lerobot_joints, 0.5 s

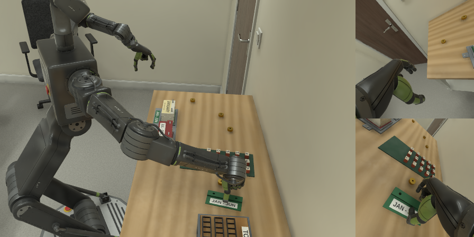R joints 93 82 -117 63 138 -61 -85, 402 -572 21, -3 -4 -100, 67 74 -5, 30, tips 16 15 109, 16 78 110, 7 44 74, -10 41 67, -21 39 59. L joints 111 71 -111 130 61 -67 66, 433 259 146, 0 0 -100, -100 0 0, 73, tips 15 -3 124, 24 -90 125, 6 -90 125, -10 -40 66, -21 -39 59. Torso joints 420. Base. Camera -155 -1224 880, 40 74 -55, 89 -45 3
{"right_j1.pos": 93.5, "right_j2.pos": 82.5, "right_j3.pos": -117.2, "right_j4.pos": 63.2, "right_j5.pos": 138.4, "right_j6.pos": -61.3, "right_j7.pos": -85.4, "right_grip.pos": 32, "right_thumb_x.pos": 16.2, "right_thumb_y.pos": 15.4, "right_thumb_z.pos": 109.1, "right_index_x.pos": 16.2, "right_index_y.pos": 77.9, "right_index_z.pos": 109.8, "right_middle_x.pos": 6.5, "right_middle_y.pos": 43.9, "right_middle_z.pos": 74.2, "right_ring_x.pos": -10.0, "right_ring_y.pos": 40.5, "right_ring_z.pos": 66.6, "right_little_x.pos": -21.0, "right_little_y.pos": 38.8, "right_little_z.pos": 59.4, "left_j1.pos": 111.1, "left_j2.pos": 70.8, "left_j3.pos": -110.9, "left_j4.pos": 130.3, "left_j5.pos": 61.2, "left_j6.pos": -67.0, "left_j7.pos": 66.5, "left_grip.pos": 76, "left_thumb_x.pos": 14.6, "left_thumb_y.pos": -2.7, "left_thumb_z.pos": 124.2, "left_index_x.pos": 23.7, "left_index_y.pos": -90.4, "left_index_z.pos": 125.3, "left_middle_x.pos": 6.4, "left_middle_y.pos": -90.4, "left_middle_z.pos": 125.3, "left_ring_x.pos": -9.7, "left_ring_y.pos": -39.8, "left_ring_z.pos": 65.9, "left_little_x.pos": -21.2, "left_little_y.pos": -38.6, "left_little_z.pos": 59.2, "t1.pos": 420.0, "forward.pos": 0.0, "left.pos": 0.0, "turn_left.pos": 0.0}

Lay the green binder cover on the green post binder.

{"right_j1.pos": 91.1, "right_j2.pos": 81.5, "right_j3.pos": -117.7, "right_j4.pos": 63.8, "right_j5.pos": 138.5, "right_j6.pos": -58.8, "right_j7.pos": -85.9, "right_grip.pos": 21, "right_thumb_x.pos": 15.9, "right_thumb_y.pos": 22.5, "right_thumb_z.pos": 105.3, "right_index_x.pos": 16.9, "right_index_y.pos": 68.7, "right_index_z.pos": 106.3, "right_middle_x.pos": 6.5, "right_middle_y.pos": 43.9, "right_middle_z.pos": 72.7, "right_ring_x.pos": -10.0, "right_ring_y.pos": 40.5, "right_ring_z.pos": 64.6, "right_little_x.pos": -21.1, "right_little_y.pos": 38.8, "right_little_z.pos": 58.2, "left_j1.pos": 111.1, "left_j2.pos": 70.8, "left_j3.pos": -110.9, "left_j4.pos": 130.3, "left_j5.pos": 61.2, "left_j6.pos": -67.0, "left_j7.pos": 66.5, "left_grip.pos": 76, "left_thumb_x.pos": 14.7, "left_thumb_y.pos": -2.7, "left_thumb_z.pos": 124.2, "left_index_x.pos": 23.6, "left_index_y.pos": -91.2, "left_index_z.pos": 125.2, "left_middle_x.pos": 6.4, "left_middle_y.pos": -91.2, "left_middle_z.pos": 125.3, "left_ring_x.pos": -9.8, "left_ring_y.pos": -39.9, "left_ring_z.pos": 66.0, "left_little_x.pos": -20.9, "left_little_y.pos": -38.7, "left_little_z.pos": 58.8, "t1.pos": 420.0, "forward.pos": 0.0, "left.pos": 0.0, "turn_left.pos": 0.0}
